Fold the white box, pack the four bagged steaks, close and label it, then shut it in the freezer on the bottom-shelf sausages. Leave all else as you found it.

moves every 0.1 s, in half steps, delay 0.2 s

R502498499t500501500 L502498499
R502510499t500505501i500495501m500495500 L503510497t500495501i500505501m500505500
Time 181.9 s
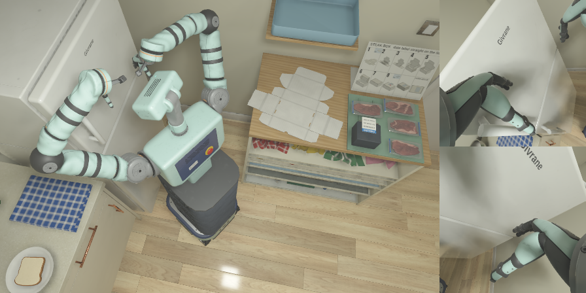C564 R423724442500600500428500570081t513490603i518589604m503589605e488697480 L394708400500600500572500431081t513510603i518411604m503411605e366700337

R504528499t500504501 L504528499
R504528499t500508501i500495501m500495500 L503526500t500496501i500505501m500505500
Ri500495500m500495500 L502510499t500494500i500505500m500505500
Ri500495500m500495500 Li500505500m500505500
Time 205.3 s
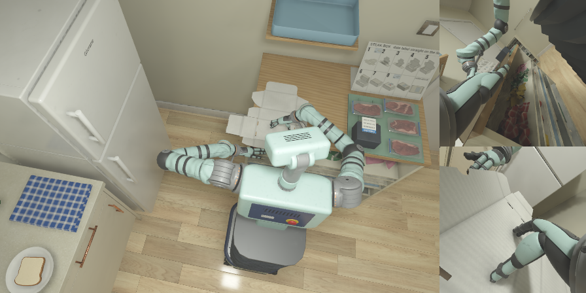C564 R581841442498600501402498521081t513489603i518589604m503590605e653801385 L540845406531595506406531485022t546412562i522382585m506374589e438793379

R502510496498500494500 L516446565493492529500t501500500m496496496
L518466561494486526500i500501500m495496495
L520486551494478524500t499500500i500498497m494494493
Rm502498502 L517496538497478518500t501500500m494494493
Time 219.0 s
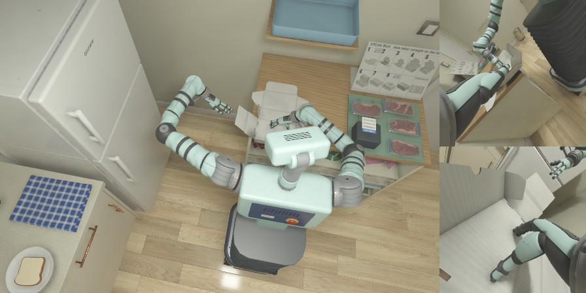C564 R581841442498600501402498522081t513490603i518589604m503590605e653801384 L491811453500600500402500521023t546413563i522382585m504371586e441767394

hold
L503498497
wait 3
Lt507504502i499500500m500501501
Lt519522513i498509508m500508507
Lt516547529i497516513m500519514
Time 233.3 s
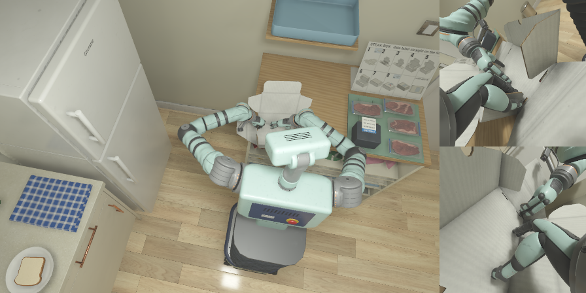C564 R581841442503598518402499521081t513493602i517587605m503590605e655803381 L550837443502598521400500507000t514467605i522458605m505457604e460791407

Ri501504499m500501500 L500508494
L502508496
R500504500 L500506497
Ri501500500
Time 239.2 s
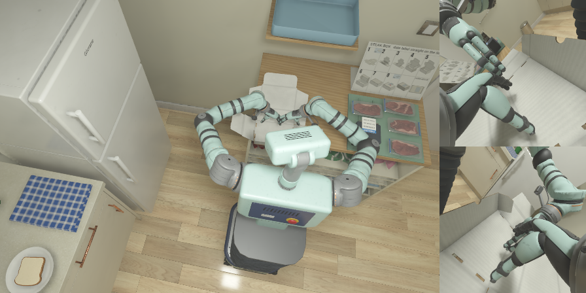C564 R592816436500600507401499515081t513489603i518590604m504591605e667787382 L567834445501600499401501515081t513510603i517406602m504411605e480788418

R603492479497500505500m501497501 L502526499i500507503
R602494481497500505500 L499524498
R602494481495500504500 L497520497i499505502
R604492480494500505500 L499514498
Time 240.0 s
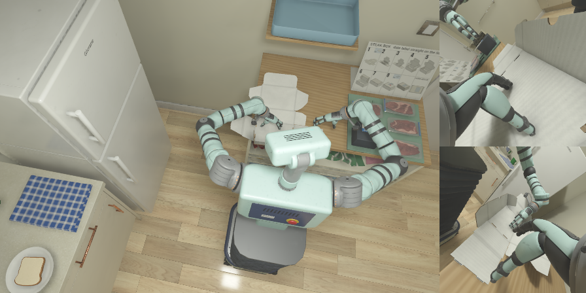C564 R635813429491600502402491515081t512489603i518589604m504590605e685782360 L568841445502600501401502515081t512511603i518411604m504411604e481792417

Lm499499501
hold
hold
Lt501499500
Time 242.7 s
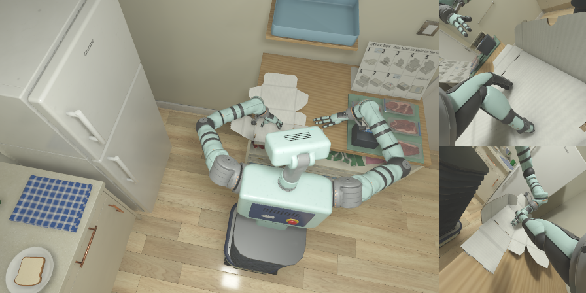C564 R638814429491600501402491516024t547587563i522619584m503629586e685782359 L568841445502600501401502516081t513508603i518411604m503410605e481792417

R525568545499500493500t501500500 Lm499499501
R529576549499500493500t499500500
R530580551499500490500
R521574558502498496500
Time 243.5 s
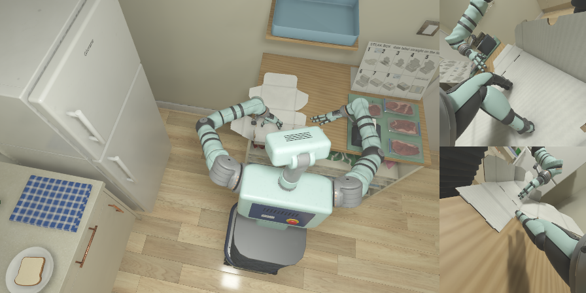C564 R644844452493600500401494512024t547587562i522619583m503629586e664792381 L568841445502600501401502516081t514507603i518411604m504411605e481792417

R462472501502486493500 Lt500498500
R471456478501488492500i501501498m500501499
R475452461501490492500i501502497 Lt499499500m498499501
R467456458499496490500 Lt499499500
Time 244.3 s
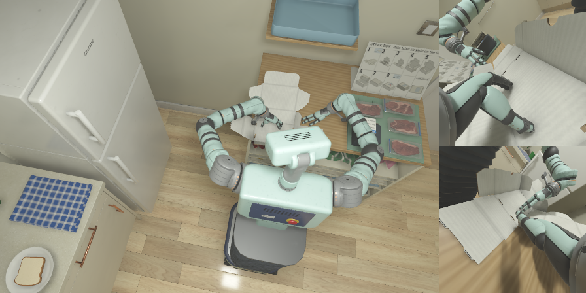C564 R626832445508600500400508503023t547587562i522618584m503628587e668790379 L568841445502600501401502515081t513507603i518411604m503410605e481792417

R448518526499504496500
R464524525m501502497
R480520520 Lm499499500
Rm499501498 L500510497500500506500
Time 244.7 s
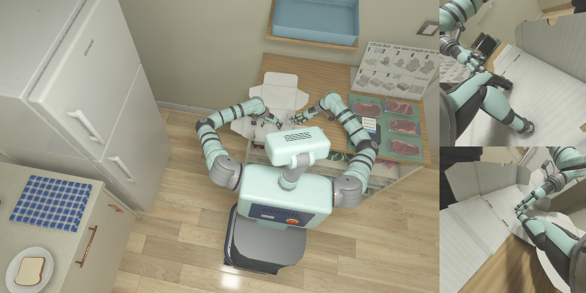C564 R615835449514599499401514507023t546588562i522618584m505629586e661790385 L568841445502600500401502516081t513507603i518411604m503410605e481792417

R504498499m499500500
R519484489m498501499
R536470477m498500500
R553474473500500503500m498501499
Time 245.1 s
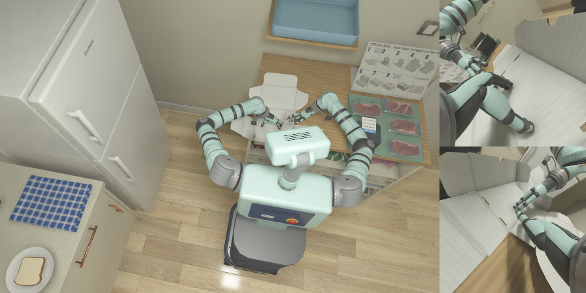C564 R615835450514599499401514507024t546588562i522618584m505630584e661790385 L568841445502600500401502516081t513507603i518411604m503410605e481792417

R567492474501500510500m499500500 Lt500499500
R569504460500504513500m500499502 L500510500
R563510436500512513500
R555508417501516510500 Lt500499500m499500501
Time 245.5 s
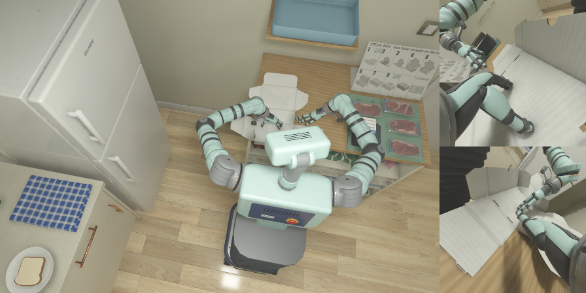C564 R628832443508600500401508508024t546588562i522618584m503630584e672790375 L568841445502600500401502516081t513507603i518411604m503410605e481792417

R547508407501516510500
R533508403499518508500
R515506401498518504500
R498504399498516501500
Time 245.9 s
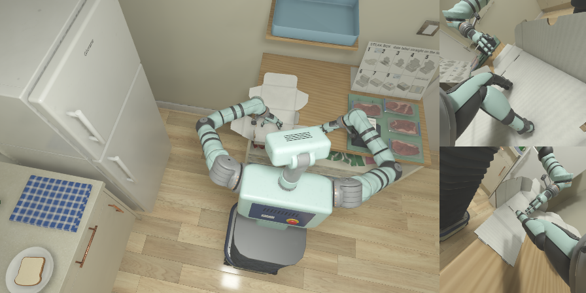C564 R639834423501600501402501522023t546588562i522618584m503629586e685791352 L568841445502600500401502516081t513507603i518411604m503410605e481792417

R487504398498516501500
R483504409497514503500 Lm499500502
R483504425497510503500
R488502452498506501500
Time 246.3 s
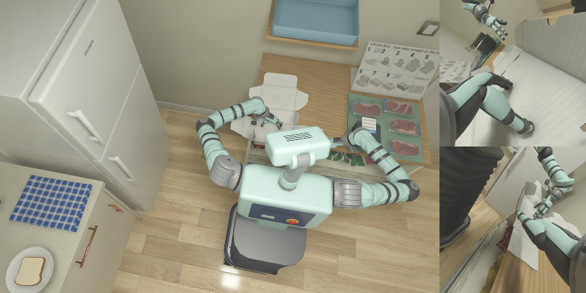C564 R638835402500600501406500533023t546588562i522618584m503629586e692785332 L568841445502600500401502516081t513507603i518411604m503410605e481792417

R496500480 Lt500502501
Lt500504500
Lm500499501
Lt500503499
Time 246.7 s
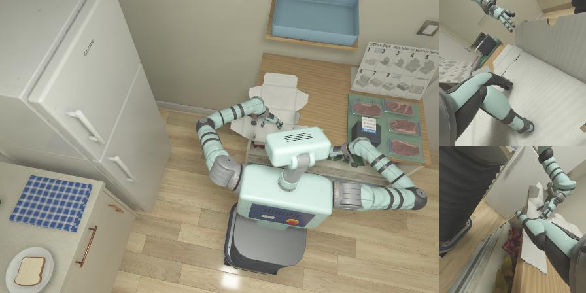C564 R636836395500600500407500536023t546588562i522618584m503629586e693782326 L568841445503600500401502516081t513508604i518411604m503411606e481792417

Lt499502499m500499500
hold
hold
R481516487500506500500
R463532479500510500500 Lm499499501
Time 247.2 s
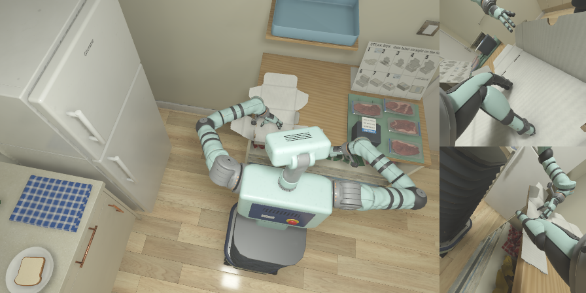C564 R636836395500600500407500536023t546588562i522618584m503629586e693782326 L568841445502600500401502515081t513511603i518411604m504410605e481793417

R457530492500508500500
R460518518500506500500
R475494548500500500500 Lt501499501
R491474570500490500500 Lt501500501
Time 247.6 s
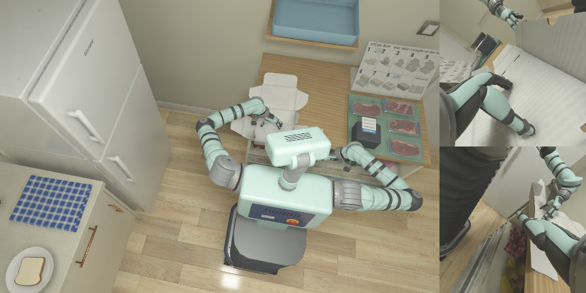C564 R628842395500600500409500542023t546588562i522618584m503629586e691790328 L568841445502600501401502515081t512511602i518411604m503410605e481793417

R492470580501478502500
R482472578501470502500
R473478565502466499500
R466484550502464499500
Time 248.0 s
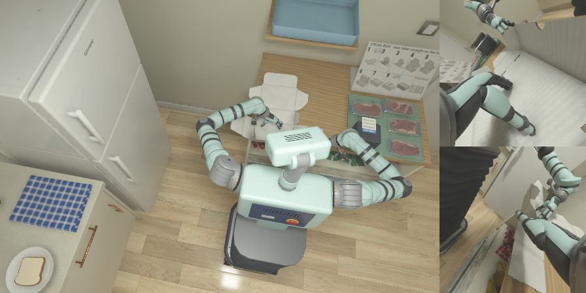C564 R625837411500600500404500527022t546588562i522618584m505627588e687793346 L568841445502600500401502516081t513511603i518411604m504411605e481792417

R461490538501464502500m499502497
R458496531501464502500
R457502521500464500500m499503496
R458506515500464500500
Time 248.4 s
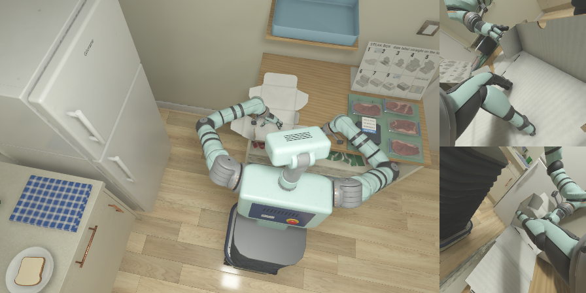C564 R616835420500600500400500499022t546588562i522618584m504627587e679794363 L568841445502600500401502516081t513511603i518411604m504410605e481792417

R462512511502464499500m499503497
R467514507502466499500
R477512504500474500500m501500500 Lt499500500
R487508500500484500500i501502496m501499502
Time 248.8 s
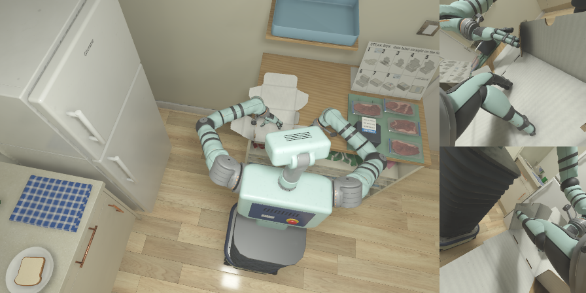C564 R608838423500600500404500471024t546588562i522618584m503630584e670796373 L568841445502600500401502516081t513510603i518411604m504410605e481792417

R499500498502496499500
R512492498502508499500i501503496m500499501
R531482497500522500500i501503495e523498475 Lm499500501
R547474494500532500500i501503495m500500499
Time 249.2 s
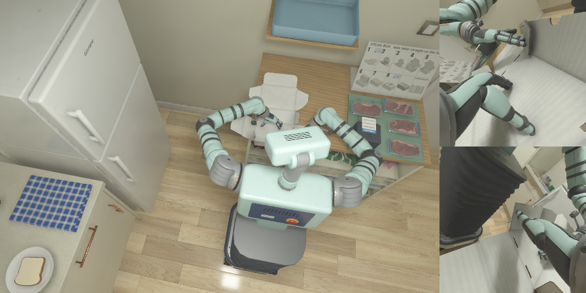C564 R607838423500600500406500467024t546588562i522619584m504630585e669796374 L568841445502600500401502516081t513510603i518411604m504410605e481792417

R557478483500536500500i500500499m501500500
R560488472500534500500
R555496469500530500500m500500501
R543498474500524500500i500500499
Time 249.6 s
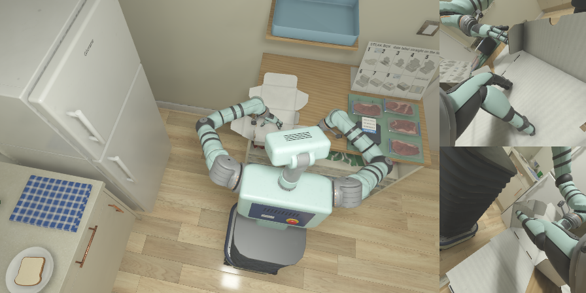C564 R619834420500600500400500492023t546588562i522618585m504629585e679794362 L568841445502600500401502516081t512510603i518411604m503410605e481792417

R524498485500512500500i500503496 Lm499500501
hold
Lt501500500
hold
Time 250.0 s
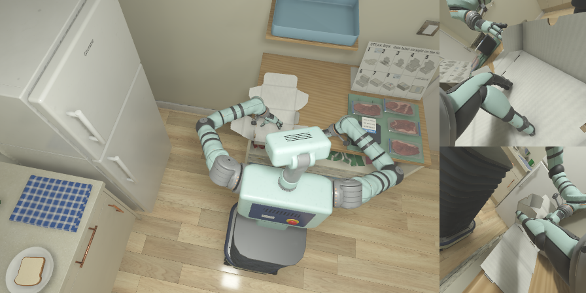C564 R625834416500600501400500504023t546588562i522617585m504629586e684792355 L568841445502600500401502515081t512511603i518411604m503410605e481792417

hold
R519506482500506503500
R539512462501514504500 Lm499501501
R557518444500518506500 L500510497
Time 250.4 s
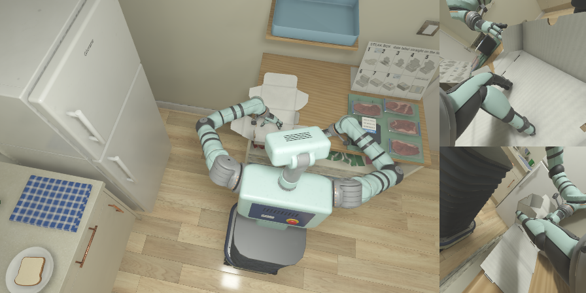C564 R627835415499600500400499505023t546588562i522618585m504629586e685792352 L568841445502600500401502516081t513511603i518411604m504410605e481792417

R570524431501522507500
R574524427501524507500
R570526431501524507500
R558540448500520506500
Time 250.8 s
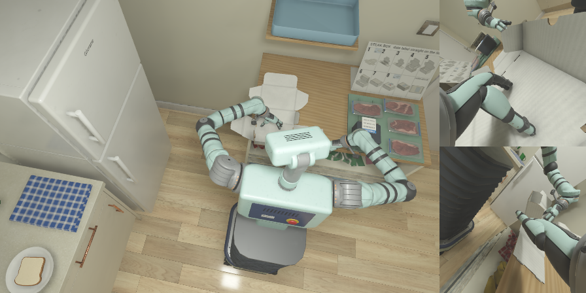C564 R641840401494600502403494522023t546588562i522618585m504629586e691788330 L568841445502600500401502516081t513511603i518411604m503411605e481793417

R544552471500514503500 Lm500500501
R521556509
R499546543
R487510559499498498500 Lt500499500
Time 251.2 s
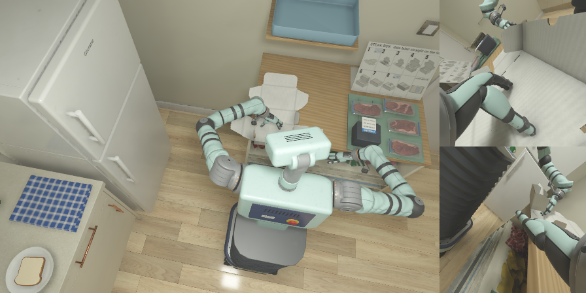C564 R651851395491600503406491532023t546588562i522618585m504629586e690790321 L568841445502600501401502515081t513511603i518411604m503411605e481793417

R480470557499496498500
R473442539500494497500
R465428524502492496500m499497503 Lm501500501
R453428522499492493500m498500499
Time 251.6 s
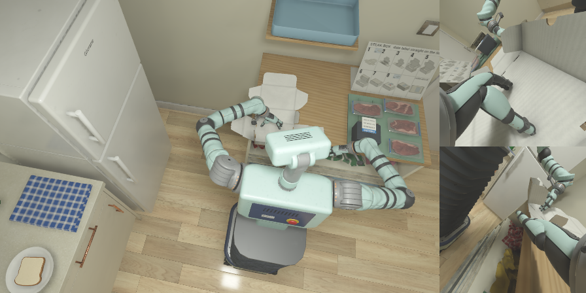C564 R647847406492600502405492529023t546588562i522618585m505629587e689793332 L568841445502600500401502515081t513511603i518411604m502410605e481792417

R441434526498492491500m498501497 Lt499499500
R431446530496490493500m498503495 Lm503501501
R425458529496486493500 Lt499498500
R423474526499488496500m499503497
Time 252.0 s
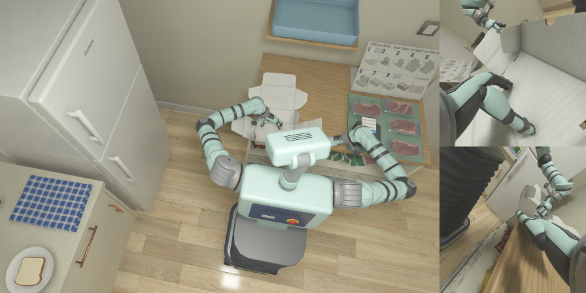C564 R635834412498600501403498522022t546588562i522618585m504627587e689788343 L568841445502600501401502515081t513510603i518411604m502410605e481792417

R426488521500492500500m499504496 Lt500498500m503501501
R449494511 Lm503502502
R477496504m499502498 Lt500497501
Lt500496501
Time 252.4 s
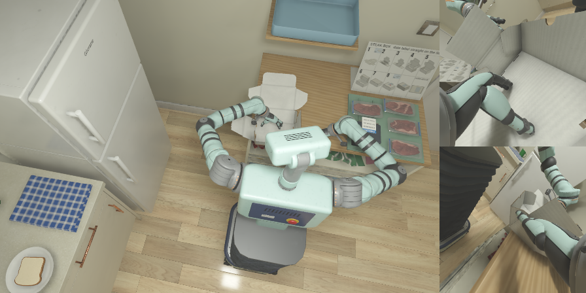C564 R620831416500600500401500516023t546588562i522618585m503629585e684790356 L568841445502600501401502515081t513509603i518411604m503409605e481792417

R506498498 Lt500496501
R539504493m500501499 Lt501496501m503503501
R572506489
R589498487e519486458 Lt501498500m504504501
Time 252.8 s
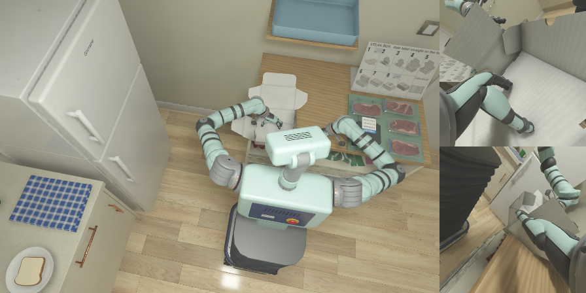C564 R623831416500600500401500516024t546588562i522618585m503630584e685790354 L568841445502600501401502515081t513507603i518411604m503409605e481792417

R595486488m501500500
R594472494
R589458500m501500501 Lt500499500
R570440514
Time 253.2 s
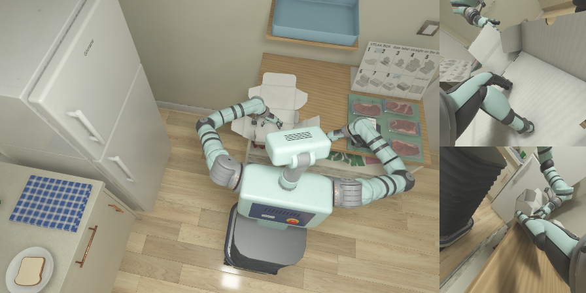C564 R644828414499600500401499516024t546588562i522618584m503629585e690784344 L568841445502600501401502515081t513507603i518411604m503409605e481792417

R547430528 Lm504504502
R527434532m500499500
R515446527m500501499 Lm504504502
R504468515
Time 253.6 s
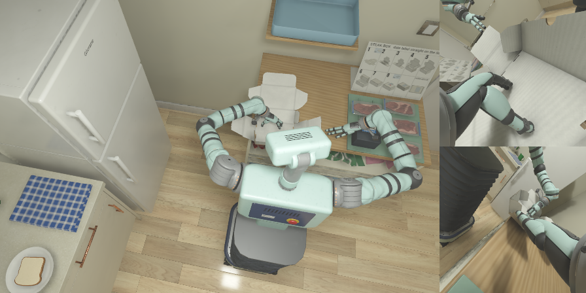C564 R655815419499600500401499516024t546588562i522618584m504629586e691776347 L568841445502600501401502514081t513507603i518411604m503410605e481792417

Rm500501498 Lt500499500
Rm500501498 Lm503505501
Rm500500499
Rm500499500
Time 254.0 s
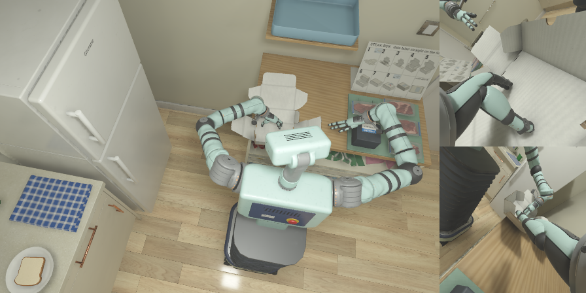C564 R656811421500600500401500516024t546588562i522618584m504629585e691775349 L568841445502600501401502514081t513507603i518411604m503410605e481792417

Rm500499501
hold
hold
hold
hold
Lm504505502
hold
hold
hold
Lm503506502
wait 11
Lm504506502
hold
Rt503498501i500501499
Rt516484510i499494506m500495506
Rt519459525i497483514m500482514
Rt501435538i496475518m500474517
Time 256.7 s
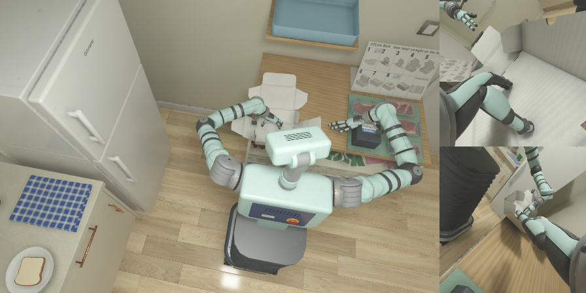C564 R656811421500600500401500516024t547587563i522618584m504629585e691775349 L568841445502600501401502514081t513507603i518411604m504410605e481792417

Rt465421535i497480513m500467514
Rt454435521i498484508 Lm503507501
Rt462459506m500486503
Rt481480498
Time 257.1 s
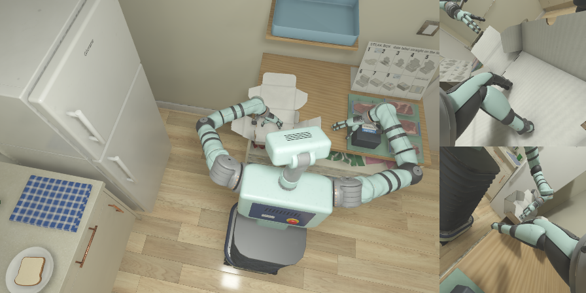C564 R656811421500600500401500516066t546519603i518596602m504599604e691775349 L568841445502600501401502514081t513507603i518411604m504410605e481792417

Rt489492498
Rt493500500i500501500m500499500 Lm503506502
R485494507t495507501i500495500m500493500
R465490524500498500500t498512501i500490500m500488500
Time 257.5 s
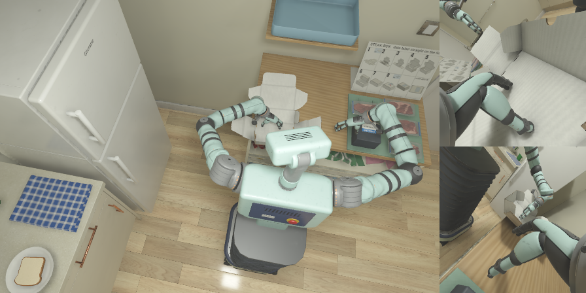C564 R656811421500600500401500516081t516491604i518586605m504590605e691775349 L568841445502600501401502515081t513507603i518411604m504411605e481792417

R444486539t499512500i500489500m499488500
R429482550500498500500t500510500i500489500m499488500
R422478556502496499500t500509499i500489500m500488500 Lm503506502
R419478559502496499500t500512500i500488500m500488500
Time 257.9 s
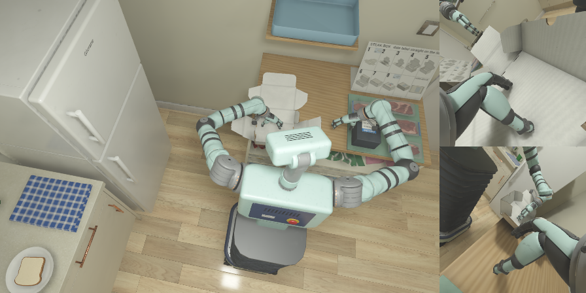C564 R647810428500600500401500515062t513503605i518576605m504579605e687776360 L568841445502600501401502515081t513507603i518411604m504411605e481792417

R417482557500498500500t500502500i500501500m500498500
R419488553498498501500t500507500i500497500m500498500
R418494551494500502500t500501500i500497500m500497500 Lm503506502
R413498552491500502500t500503500i500495500m500495500
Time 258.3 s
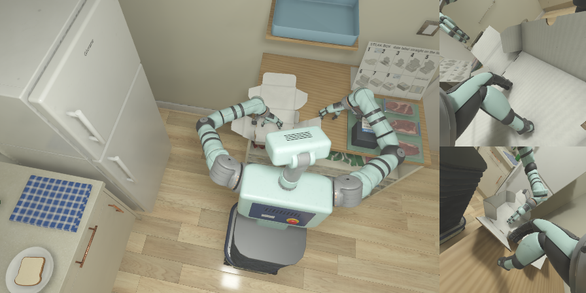C564 R629806440500600499401500512044t513511605i518567606m503569605e676776376 L568841445502600501401502515081t513507603i518411604m504410605e481792417

R416506550491500502500t500502500m500495500
R423514545491500502500t500507499i500495499m500498500
R439534533490500501500t500502500i500499500m500499500
R462564520488502502500
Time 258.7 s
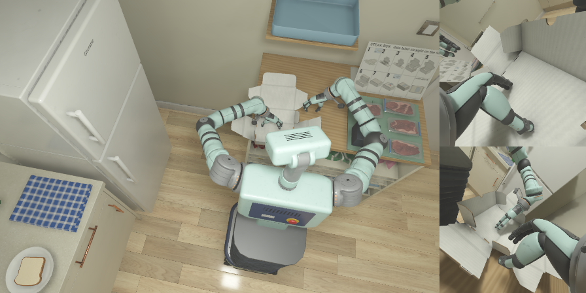C564 R611807451499600491401500511037t513514605i517563606m503564605e660776391 L568841445502600501401502515081t513506603i518411604m504410605e481792417

R481576508491502502500i500502500
R493570501496500501500
R499556498
R500544497 Lm502506502
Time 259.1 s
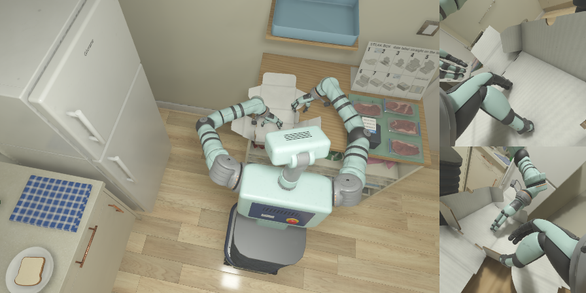C564 R603821455498598483401500512035t513516605i517562605m503564605e651782394 L568841445502600501401502515081t513506603i518411604m504410605e481792417

R500526497
Lm502507502
hold
R500498497
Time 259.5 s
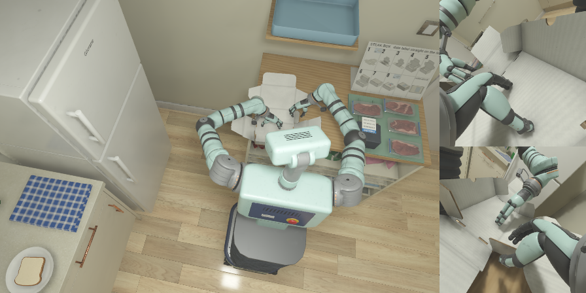C564 R603829455498598483401500511035t513516605i517563605m503564605e650786394 L568841445502600501401502515081t513506603i518411604m504410605e481792417

hold
Rt500502500i500499500m500499500
Rt500506500i500495500m500495500 Lm502507501
hold
Rt500505500i500495500m500495500
Rt500505500i500495500m500495500
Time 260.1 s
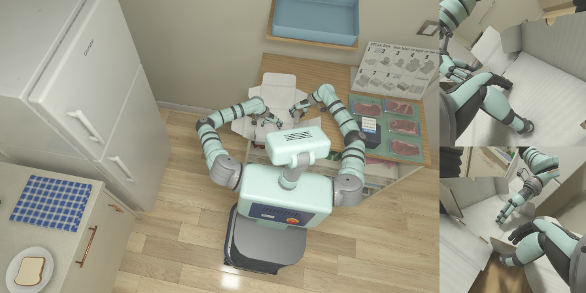C564 R603829455498598483401500511027t513520605i517560605m503560605e650786394 L568841445502600501401502515081t513506603i518411604m504410605e481792417

Rt500505500i500495500m500495500
Ri500495500m500495500
Rt500505500i500495500m500495500
Rt500505500i500495500m500495500
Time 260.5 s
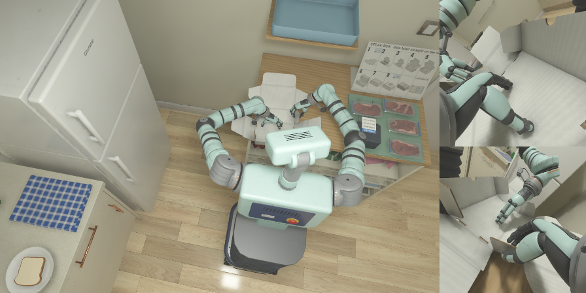C564 R603829455498598483401500511017t513525605i517554605m503555605e650786394 L568841445502600501401502515081t513506603i518411604m503410605e481792417

Rt500505500i500495500m500495500
Rt500505500i500495500m500495500 Lm502507502
Rt500505500i500495500m500495500
Rt500506500i500495500m500495500
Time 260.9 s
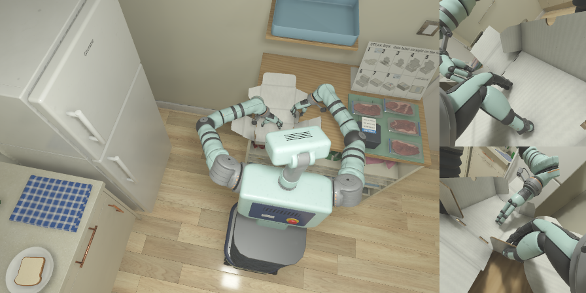C564 R603829455498598483401500511007t513530605i517549605m503550605e650786394 L568841445502600501401502515081t513506603i518411604m503410605e481792417

Rt500506500i500495500m500495500
Rt500508497i500496498m500498498
Rt502517492i499490495m500495496
Rt503526486i499485492m501492495
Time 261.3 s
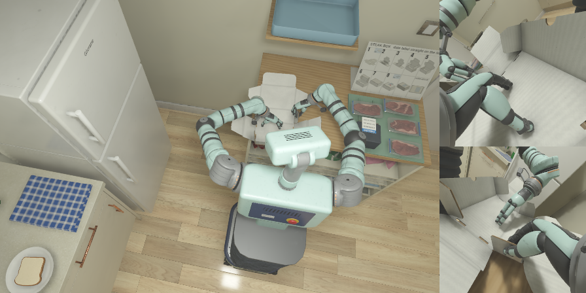C564 R603829455498598483401500511000t513533606i518545606m503546606e650786394 L568841445502600501401502515081t513506603i518411604m503410605e481792417

Rt503526486i499484491m501491495
Ri499483491
hold
Rt504524488m500490496
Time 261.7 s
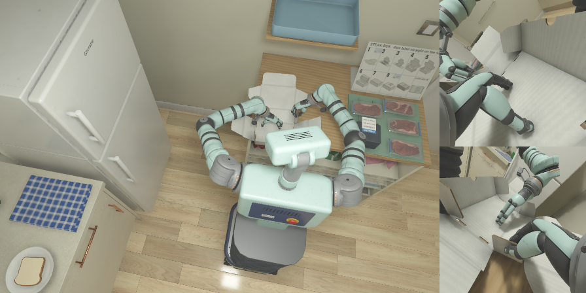C564 R603830455498598483401500511000t512535604i517545605m504546605e650786393 L568841445502600501401502515081t513506603i518411604m503410605e481792417

Ri498484492
hold
hold
R500494497
hold
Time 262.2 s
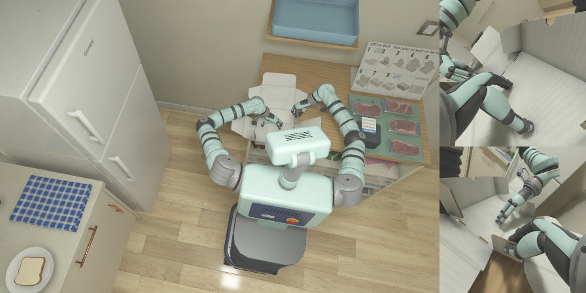C564 R603829455498599483401500511000t513535604i518544605m504546605e650786393 L568841445502600501401502515081t513506603i518411604m503410605e481792417

hold
hold
R499494490507500499500 Lt501500500
R497494481516500497500 Lm502507503
R496494474525502495500
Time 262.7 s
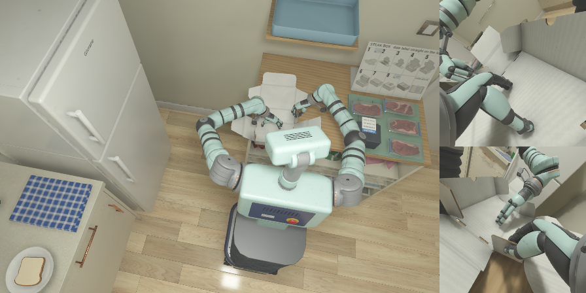C564 R603829455498599484401500511000t513535604i518544605m504546605e652787392 L568841445502600500401502515081t513506603i518411604m504410605e481792417

R495494470530500495500
R494496468531500497500 Lt499502501
R493500470531500497500 Lt499503500
R494502471531500497500 Lt499503500m501508501
